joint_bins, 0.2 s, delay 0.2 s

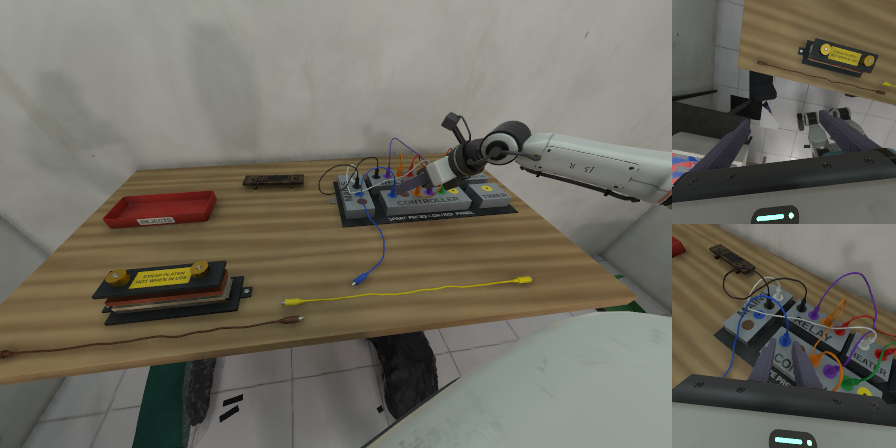R joints 88 91 -91 106 -97 42 10, 539 -467 85, 70 11 -71, 14 -99 -2, 30. L joints -19 136 36 92 134 -96 27, 411 325 287, 0 0 -100, 0 -100 0, 128. Torso joints 323. Base. Head -29 42. Camera 144 -40 439, 66 -36 -66, -48 -88 0

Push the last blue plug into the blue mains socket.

134 122 138 132 132 162 158 59 128 128 128 128 128 128 128 255 128 128 128 128 128 128
